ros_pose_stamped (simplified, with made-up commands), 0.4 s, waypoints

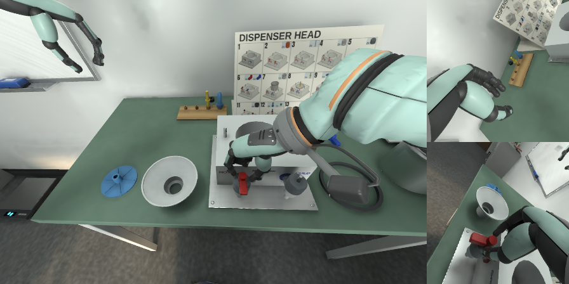R 410 -5 129, -5 4 -100, 22 98 3, 14, tips 13 21 104, 13 57 105, 5 37 59. L 529 312 286, 0 0 -100, -91 42 0, 26, tips 12 -20 104, 21 -58 106, 5 -59 106. Base. Camera 257 15 392, 65 14 -75, 15 -99 -5
right_pose: {position: {x: 0.4104, y: -0.0049, z: 0.1291}, orientation: {x: -0.108, y: -0.994, z: -0.017, w: 0.027}}
right_gripper: {position: 0.0137}
right_thumb: {thumb_x: 0.0130, thumb_y: 0.0209, thumb_z: 0.1044}
right_index: {index_x: 0.0133, index_y: 0.0573, index_z: 0.1051}
right_middle: {middle_x: 0.0054, middle_y: 0.0370, middle_z: 0.0587}
left_pose: {position: {x: 0.5288, y: 0.3116, z: 0.2862}, orientation: {x: -0.540, y: 0.842, z: 0.000, w: 0.000}}
left_gripper: {position: 0.0257}
left_thumb: {thumb_x: 0.0123, thumb_y: -0.0200, thumb_z: 0.1043}
left_index: {index_x: 0.0206, index_y: -0.0580, index_z: 0.1056}
left_middle: {middle_x: 0.0051, middle_y: -0.0585, middle_z: 0.1056}
base: {forward: 0.0000, left: 0.0000, turn_left: 0.000}

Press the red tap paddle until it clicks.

right_pose: {position: {x: 0.4104, y: -0.0049, z: 0.1471}, orientation: {x: -0.108, y: -0.994, z: 0.001, w: 0.004}}
right_gripper: {position: 0.0141}
right_thumb: {thumb_x: 0.0126, thumb_y: 0.0205, thumb_z: 0.1044}
right_index: {index_x: 0.0133, index_y: 0.0566, index_z: 0.1051}
right_middle: {middle_x: 0.0054, middle_y: 0.0368, middle_z: 0.0618}
left_pose: {position: {x: 0.5283, y: 0.3115, z: 0.2864}, orientation: {x: -0.540, y: 0.842, z: 0.001, w: -0.001}}
left_gripper: {position: 0.0262}
left_thumb: {thumb_x: 0.0122, thumb_y: -0.0199, thumb_z: 0.1043}
left_index: {index_x: 0.0206, index_y: -0.0578, index_z: 0.1056}
base: {forward: 0.0003, left: 0.0002, turn_left: 0.000}
